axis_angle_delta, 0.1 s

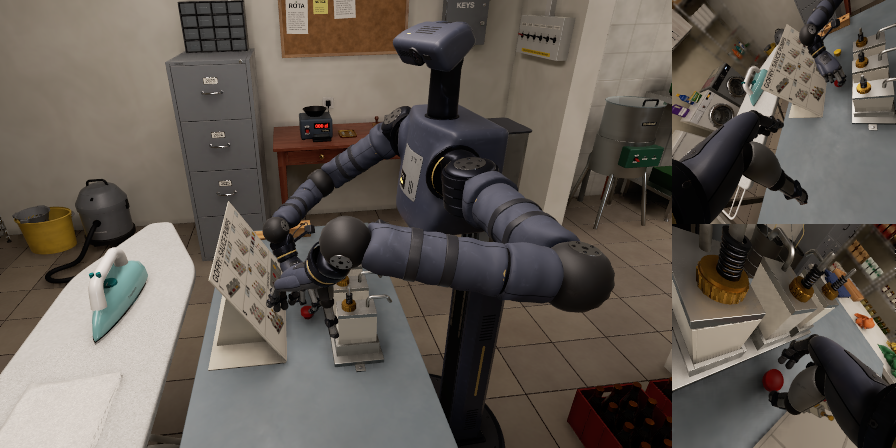R 398 1 50, 0 0 -100, -51 86 0, 44, tips 15 18 125, 24 77 125, 6 76 125, -10 40 66, -21 39 59. L 419 381 312, 0 0 -100, -57 82 0, 96, tips 15 12 123, 21 -106 124, 4 -106 125, -13 -107 122, -28 -104 102. Base. Camera 465 991 807, -14 -88 -46, -99 16 -2

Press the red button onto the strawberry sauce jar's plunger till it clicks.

right position: 0.0 0.0 -0.6; rotation: 1.00 -0.07 -0.05 0.7; gripper: 4.9; thumb: 0.0 -0.3 0.0; index: 0.0 0.3 0.0; middle: 0.0 0.2 0.0; ring: 0.0 0.0 -0.1; little: 0.0 0.0 0.0
left position: 0.0 0.0 0.0
base: 0.0 0.0 0.0
